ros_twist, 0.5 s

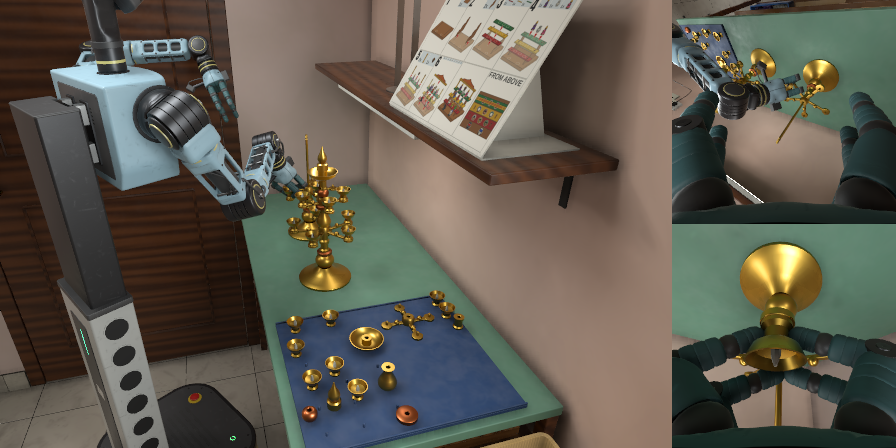R 549 -5 162, 46 3 -89, -8 100 -1, 16, tips 19 -21 109, 19 11 108, -19 8 107, -19 -7 107. L 460 201 420, -2 -59 -81, 56 66 -50, 112, tips 19 66 131, 19 -66 131, -19 -66 131, -19 66 131. Base. Camera -369 -1130 782, 63 63 -45, 71 -71 -1

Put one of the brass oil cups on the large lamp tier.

right_twist: {linear: {x: 0.001, y: -0.001, z: 0.001}, angular: {x: 0.00, y: 0.01, z: -0.08}}
right_gripper: {position: 0.022}
right_thumb: {thumb_x: 0.000, thumb_y: -0.012, thumb_z: 0.004}
right_index: {index_x: 0.000, index_y: 0.016, index_z: 0.005}
right_middle: {middle_x: 0.000, middle_y: 0.009, middle_z: 0.000}
right_ring: {ring_x: 0.000, ring_y: -0.009, ring_z: 0.000}
left_twist: {linear: {x: 0.000, y: 0.000, z: 0.000}, angular: {x: 0.00, y: 0.00, z: 0.00}}
left_gripper: {position: 0.112}
left_thumb: {thumb_x: 0.000, thumb_y: 0.000, thumb_z: 0.000}
left_index: {index_x: 0.000, index_y: 0.000, index_z: 0.000}
left_middle: {middle_x: 0.000, middle_y: 0.000, middle_z: 0.000}
left_ring: {ring_x: 0.000, ring_y: 0.000, ring_z: 0.000}
cmd_vel: {linear: {x: 0.000, y: 0.000}, angular: {z: 0.000}}
